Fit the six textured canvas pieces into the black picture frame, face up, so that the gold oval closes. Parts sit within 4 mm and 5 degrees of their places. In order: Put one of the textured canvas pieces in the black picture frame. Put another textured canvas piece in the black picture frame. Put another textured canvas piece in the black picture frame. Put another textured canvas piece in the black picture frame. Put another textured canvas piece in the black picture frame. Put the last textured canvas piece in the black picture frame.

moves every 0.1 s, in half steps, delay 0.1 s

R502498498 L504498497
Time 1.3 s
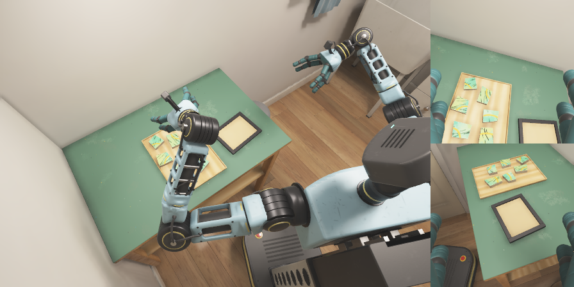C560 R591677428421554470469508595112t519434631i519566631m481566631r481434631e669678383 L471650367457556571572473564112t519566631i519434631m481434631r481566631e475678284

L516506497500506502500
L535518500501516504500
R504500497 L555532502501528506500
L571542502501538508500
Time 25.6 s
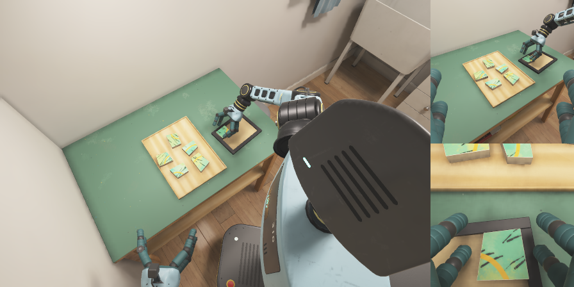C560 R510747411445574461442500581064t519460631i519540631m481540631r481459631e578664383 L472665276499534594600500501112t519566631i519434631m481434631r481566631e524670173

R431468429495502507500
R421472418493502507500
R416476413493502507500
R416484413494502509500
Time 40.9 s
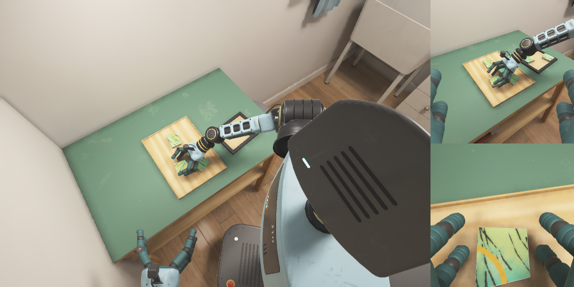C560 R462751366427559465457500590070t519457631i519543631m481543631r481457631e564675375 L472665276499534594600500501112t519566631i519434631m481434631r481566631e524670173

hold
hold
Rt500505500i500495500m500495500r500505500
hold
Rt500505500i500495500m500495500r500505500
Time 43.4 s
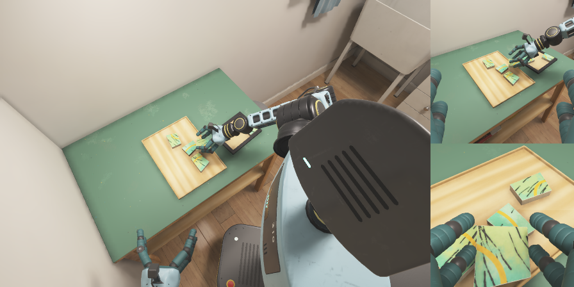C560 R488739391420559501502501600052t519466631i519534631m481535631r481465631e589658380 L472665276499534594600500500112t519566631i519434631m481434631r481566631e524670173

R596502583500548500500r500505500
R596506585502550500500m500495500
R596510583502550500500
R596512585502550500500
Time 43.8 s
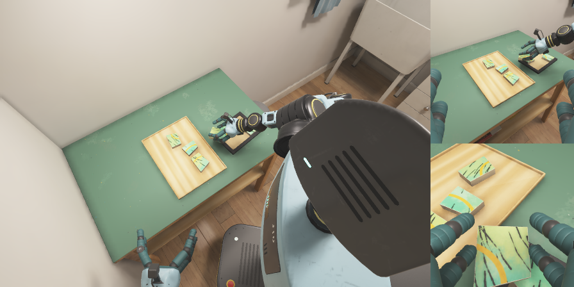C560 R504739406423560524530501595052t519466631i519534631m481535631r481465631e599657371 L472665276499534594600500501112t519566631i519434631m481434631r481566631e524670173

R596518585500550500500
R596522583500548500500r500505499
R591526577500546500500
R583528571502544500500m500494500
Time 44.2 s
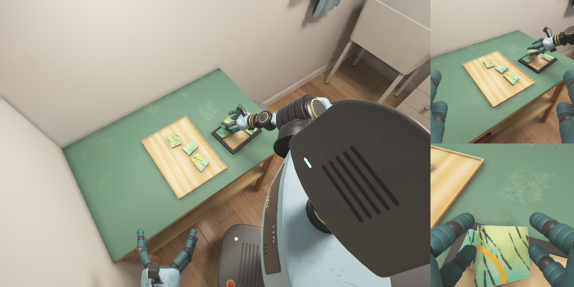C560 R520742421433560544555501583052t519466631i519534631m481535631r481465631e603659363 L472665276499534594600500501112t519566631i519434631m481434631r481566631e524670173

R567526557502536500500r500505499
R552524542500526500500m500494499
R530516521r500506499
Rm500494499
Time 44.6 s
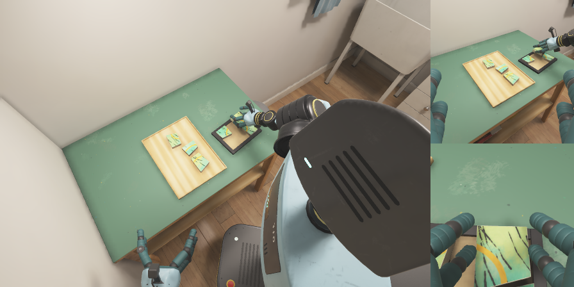C560 R531746431442559556571501571052t519466631i519534631m481535631r481465631e602663358 L472665276499534594600500501112t519566631i519434631m481434631r481566631e524670173

R504504501
R502502500502502500500
Rr500506500
hold
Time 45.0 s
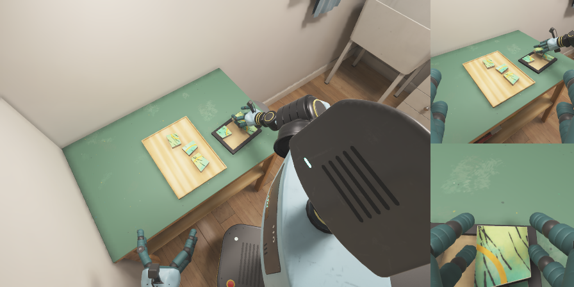C560 R532747432443559557572501570052t519466631i519534631m481535631r481465631e602664357 L472665276499534594600500501112t519566631i519434631m481434631r481566631e524670173

R500498500m500493499
hold
R500500500r500507499
R500504500500502498500
R500508500
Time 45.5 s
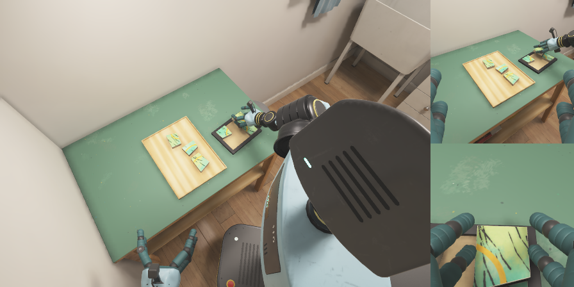C560 R532747432444559558572501570052t519466631i519534631m481534631r481465631e602665357 L472665276499534594600500501112t519566631i519434631m481434631r481566631e524670173

R500514500
R500516498
R501514496r500508499
R501512494
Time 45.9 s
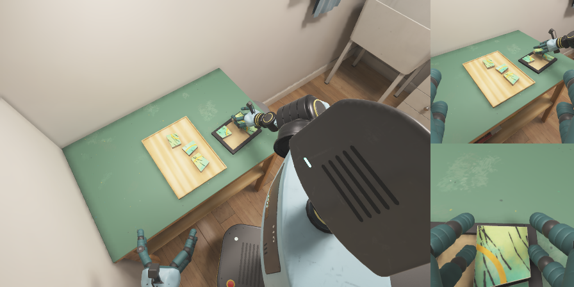C560 R532749432445560558573500569052t519466631i519534631m481534631r481465631e600666357 L472665276499534594600500501112t519566631i519434631m481434631r481566631e524670173

R502510498
R502508502
R503506504m500493499
hold
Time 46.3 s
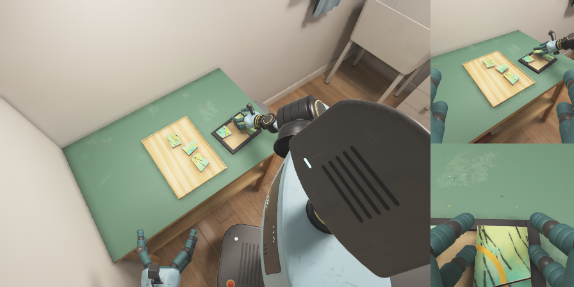C560 R532751432445560558573500569052t519466631i519534631m481534631r481465631e599669354 L472665276499534594600500501112t519566631i519434631m481434631r481566631e524670173

hold
hold
Rt500494500i500506500m500499500r500502500
Rt500493500i500507500m500502500r500499500
Rm500503500r500498500
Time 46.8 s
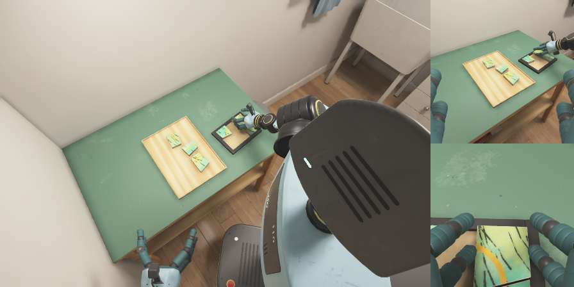C560 R532751432445560558572500569054t519465631i519535631m481535631r481465631e598670353 L472665276499534594600500501112t519566631i519434631m481434631r481566631e524670173

Ri500504500m500503500r500498500
Rm500504500r500496500
Rm500504500r500495500
hold
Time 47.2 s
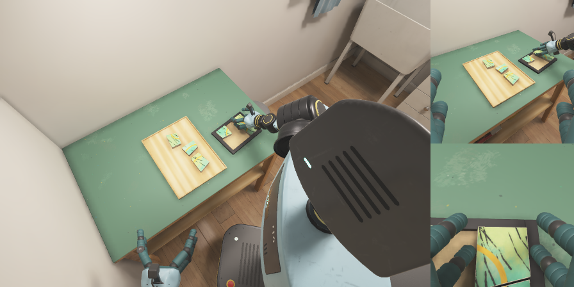C560 R532751432445560558573500569065t519459631i519541631m481538631r481463631e598670353 L472665276499534594600500501112t519566631i519434631m481434631r481566631e524670173

R500492500m500502500
R500484500
R500474500
R496468499e524462530
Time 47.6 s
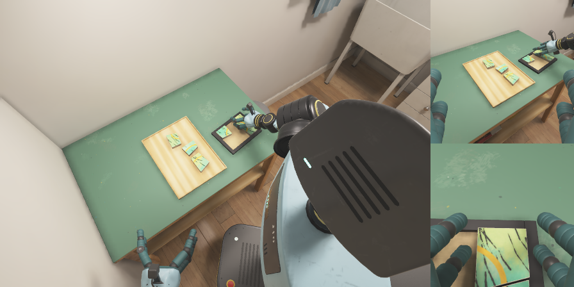C560 R532750432445560558573500569066t519459631i519541631m481541631r481459631e599668355 L472665276499534594600500501112t519566631i519434631m481434631r481566631e524670173

R479468494500502502500e517456548
R454470484500504502500e503454564
R422470473500508502500e484458584
R400472465500510500500e465474581
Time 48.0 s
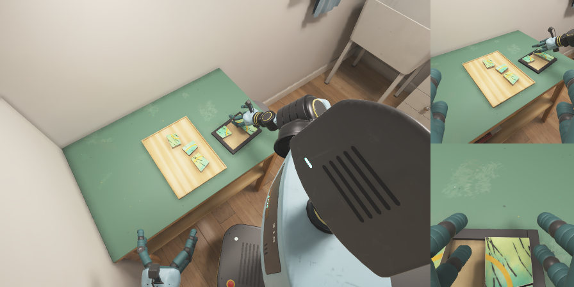C560 R529745432445559559573500568066t519459631i519541631m481541631r481459631e602660363 L472665276499534594600500501112t519566631i519434631m481434631r481566631e524670173

R387476459500512498500
R383480458500512498500
R381484458500512498500
R381488458500512500500
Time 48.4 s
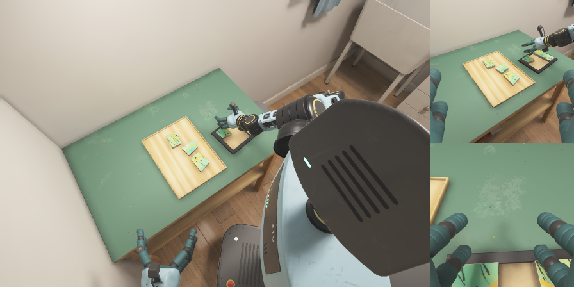C560 R510741425449559563578500563066t519459631i519541631m481541631r481459631e594658375 L472665276499534594600500501112t519566631i519434631m481434631r481566631e524670173

R379492458500512500500
R379498458498512500500
R379502458498512500500
R381508458498512502500
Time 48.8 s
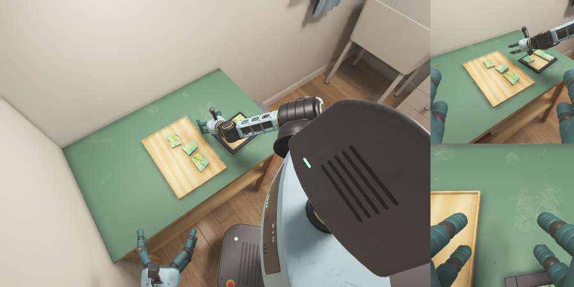C560 R490740418455559567583500556066t519459631i519541631m481541631r481459631e580669376 L472665276499534594600500501112t519566631i519434631m481434631r481566631e524670173

R381512458500512502500
R381516456500512502500
R385520457500512500500
R394524462498510500500
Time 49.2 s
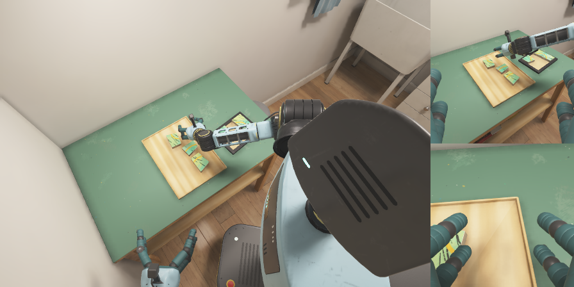C560 R468742411460559570587500549066t519459631i519541631m481541631r481459631e561680368 L472665276499534594600500501112t519566631i519434631m481434631r481566631e524670173

R415524468498508500500
R441520478
R469512487
hold
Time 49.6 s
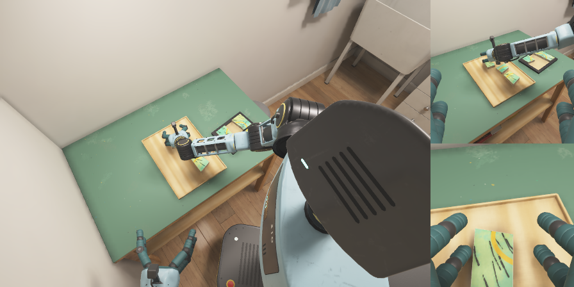C560 R452746405464559572590500544066t519459631i519541631m481541631r481459631e542683360 L472665276499534594600500501112t519566631i519434631m481434631r481566631e524670173

hold
hold
R502500500
hold
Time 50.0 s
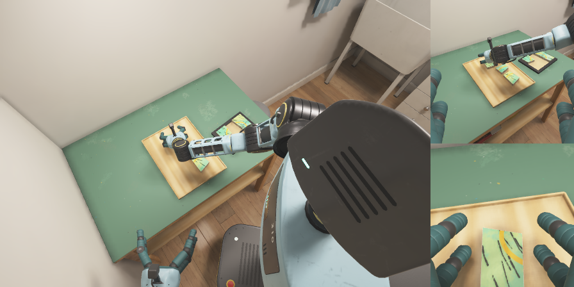C560 R451747405464559572590500544066t519459631i519541631m481541631r481459631e540683359 L472665276499534594600500501112t519566631i519434631m481434631r481566631e524670173

R502508500
R502516498502502500500
R502524498
R502526498
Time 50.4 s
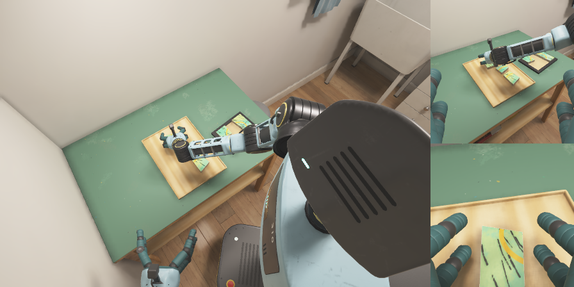C560 R451749404465559573590500544066t519459631i519541631m481541631r481459631e539683359 L472665276499534594600500501112t519566631i519434631m481434631r481566631e524670173

R502520500
R502512500
R502506500
hold
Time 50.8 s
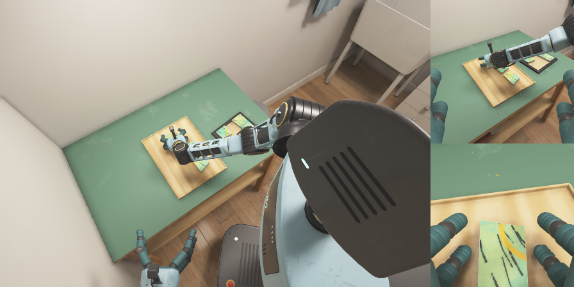C560 R450752404465559573590500544066t519459631i519541631m481541631r481459631e537683357 L472665276499534594600500501112t519566631i519434631m481434631r481566631e524670173

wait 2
Rt500505500i500494500m500495500r500505500
Ri500490500
R502498502t500505500i500495500m500495500
Rt500505500i500495500m500495500r500505500
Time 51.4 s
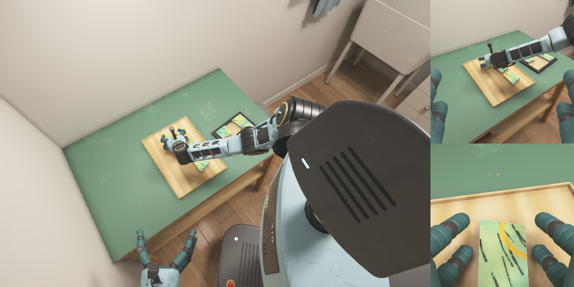C560 R450753404465559573590500544058t519463631i519537631m481538631r481462631e536683357 L472665276499534594600500501112t519566631i519434631m481434631r481566631e524670173

Rt500505500i500496500m500495500r500505500
Rm500495500r500505500
Rt500504499i500494499m500494499r500506499
Rt500501500i500499500m500499500r500501500
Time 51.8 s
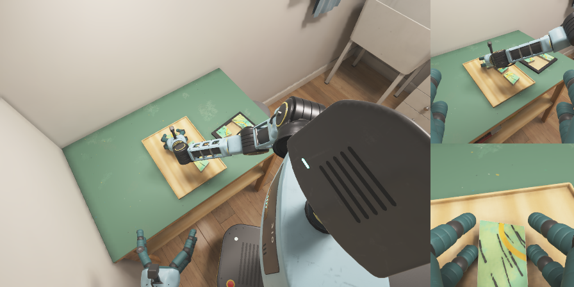C560 R450752405465559573590500544048t519468631i519532631m481533631r481467631e536683357 L472665276499534594600500501112t519566631i519434631m481434631r481566631e524670173

R502496500m500498500r500502500
R502488500
R502476500
R502466500e517498513
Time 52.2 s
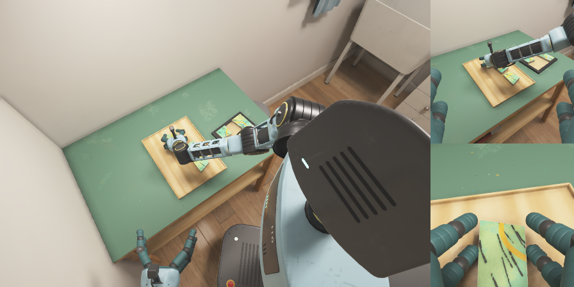C560 R451752404465559573590500544045t519469631i519530631m481532631r481468631e537683357 L472665276499534594600500501112t519566631i519434631m481434631r481566631e524670173

R506458499r500503500
R522460498500498502500m500497500
R544464498500496502500
R577468499500494500500r500503499
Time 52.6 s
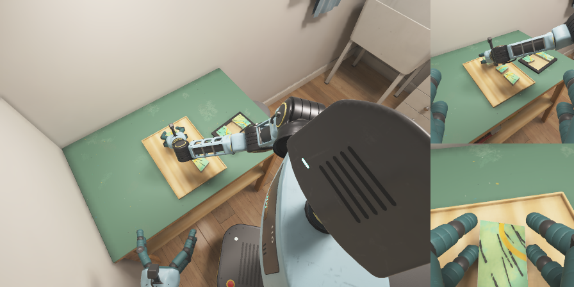C560 R451746404464559573590500544045t519469631i519530631m481532631r481468631e541683360 L472665276499534594600500501112t519566631i519434631m481434631r481566631e524670173

R601470497500492500500
R617474496500490500500m500496499r500504499e627476539
R621478495500488500500
R621486495502488500500
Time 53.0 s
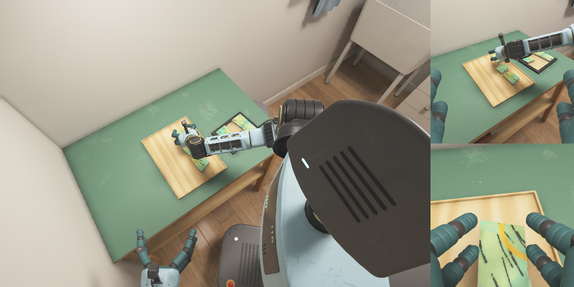C560 R467740404461559571588500548045t519469631i519530631m481532631r481468631e560681365 L472665276499534594600500500112t519566631i519434631m481434631r481566631e524670173

R621494497502490500500
R621500497502490500500
R623506495500490500500
R623512495500490500500m500495500r500504500e587436509
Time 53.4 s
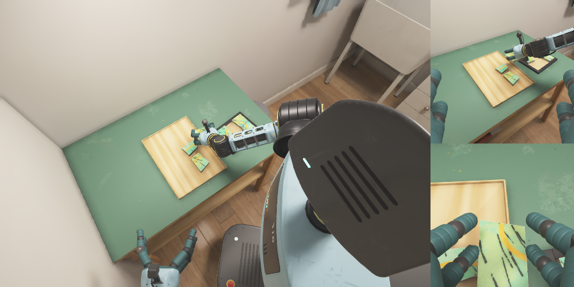C560 R488739403456559568584500554045t519469631i519530631m481532631r481468631e580673370 L472665276499534594600500500112t519566631i519434631m481434631r481566631e524670173

R621520495502490500500e578438503
R615526496502490500500r500505500
R607530495502490500500m500495499
R584528495r500505499
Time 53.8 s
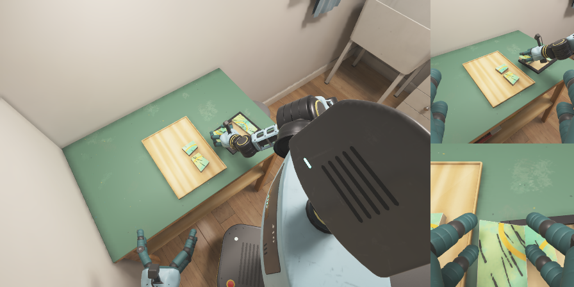C560 R506741403452559565581500559045t519469631i519530631m481532631r481468631e595662371 L472665276499534594600500500112t519566631i519434631m481434631r481566631e524670173

R562526497500496500500r500505499
R534516498
R516508499r500506499
hold
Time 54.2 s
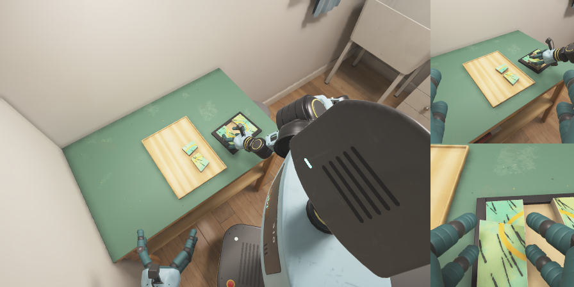C560 R521746402449559563578500563045t519469631i519531631m481531631r481468631e600658369 L472665276499534594600500501112t519566631i519434631m481434631r481566631e524670173

hold
hold
R498504500
R498508502498500498500m500494499r500506499
R498512502
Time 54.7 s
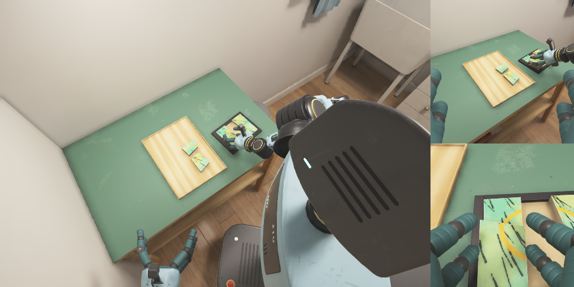C560 R521747402449559563578500562045t519469631i519531631m481532631r481468631e601658368 L472665276499534594600500501112t519566631i519434631m481434631r481566631e524670173

R500514502
R500516502
R500514502
R502512502r500507499
